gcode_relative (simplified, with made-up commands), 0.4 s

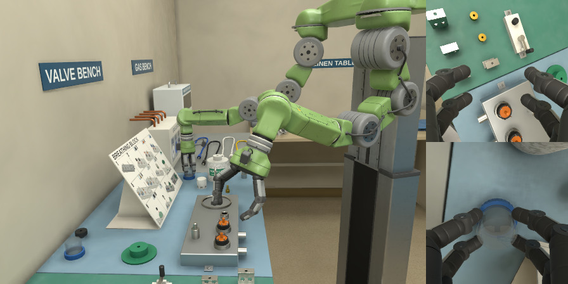R 546 -459 892, 0 0 -100, -1 100 0, 32, tips 19 -23 147, 18 25 147, -18 24 147, -18 -26 147. L 554 323 1060, 47 13 -87, 72 -62 30, 61, tips 18 39 147, 18 -38 147, -18 -38 147, -18 38 147. Base. Camera 749 1019 1407, -21 -95 -25, -97 22 -3

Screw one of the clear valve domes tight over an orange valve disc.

T1 G91 G1 X-0.1 Y-0.2 Z5.7 A0.0 B0.0 C0.0 S13.3
T1 M100 (thumb) 0.1 12.8 -3.3
T1 M100 (index) 0.0 -16.4 -5.8
T1 M100 (middle) 0.0 -17.1 -7.0
T1 M100 (ring) 0.0 16.7 -6.2
T2 G91 G1 X0.0 Y0.0 Z0.0 A0.0 B0.0 C0.0 S61.8
